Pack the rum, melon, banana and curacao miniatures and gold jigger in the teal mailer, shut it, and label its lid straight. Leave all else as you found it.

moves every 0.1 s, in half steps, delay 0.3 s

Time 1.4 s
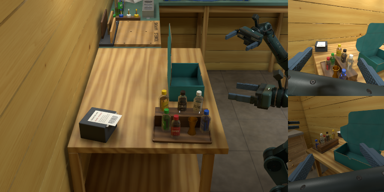C531 R608667637423507437436484576110e699720668 L576660520411508546546517587110e659723491

hold
R500494500 L500494500
R500482500e500482500 L500482500e500482500
R500466500e502466499 L500466500e503466501
R500454500e498456501 L500454500e497456499
R500450500e494456505 L500450500e491454496
R500454500e497456504 L500454500e494456497
R500460500e500460500 L500460500e500460500
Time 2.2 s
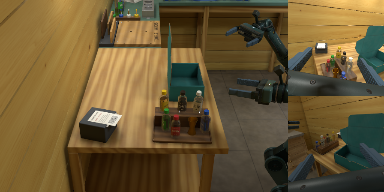C531 R608660637423507437436484576110e699713669 L576653520411508546546517587110e658717491

R500460500e500460500 L500460500e501460502
R500464500e503460496 L500462500e504462503
R500474500e509466491 L500474500e514468506
hold
hold
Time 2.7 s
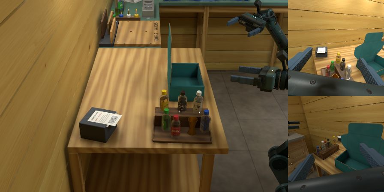C531 R608648637423507437436484575110e698702669 L576641520411508546547517587110e657705490

L500500500
hold
hold
hold
B503497502
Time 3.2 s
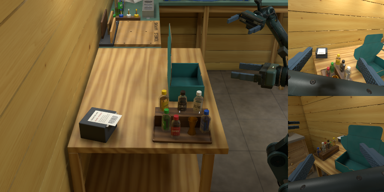C531 R608647637423507437436484576110e699700668 L576640520411508546546517587110e658703491

B508492507
B513486511
B518481515
B523477518
B527473521
B530470524
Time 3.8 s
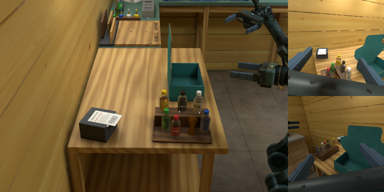C531 R603647639424507435435484574110e692700674 L574640522410508544544517588110e657703496

B532467526
B534466528
B535465528
B535465528
B533466527
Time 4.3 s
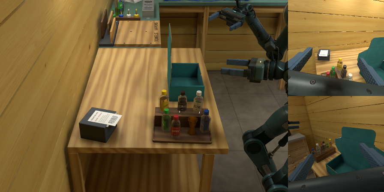C531 R584647649431507428428484568110e668700692 L566640529407508536536517591110e650703511

B532468526
B529471524
B526474521
B522478518
B518482515
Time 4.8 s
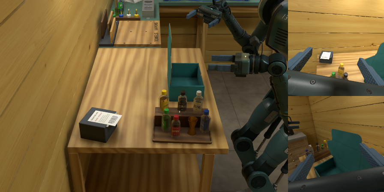C531 R561647657439507421422484560110e641700708 L555640536404508526527517595110e641703527

B513486511
B508491506
hold
hold
R499500498502500499460 L500502500500500500480
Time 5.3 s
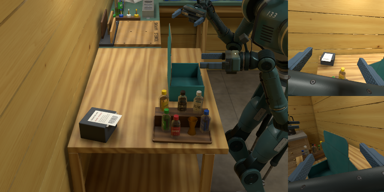C531 R548647661443507418418484555110e627700716 L549640539402508520521517596110e636703534

R484506504510498493460 L492508506502500490500
R470512511519496485460 L482516514501500481500
R462516513526494480460 L478522518501500477500
R459516513529492478460 L479524520502498474500
R456516512529492478462 L477524521502498474500
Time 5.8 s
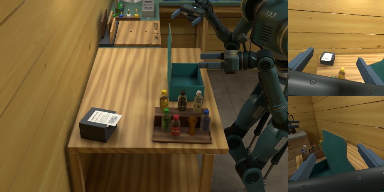C531 R545648661445513418417484553092e622696720 L548641540403512520522516596095e633702532

R456516512529494478500 L476524519502500474500
R456516512529494478500 L478524518504498473500
R457516509529492478500 L479524520501498472500
R458520506526492477500e433452488 L480524522501498472500
R460522505526492477500 L479522520502498474500e462472488
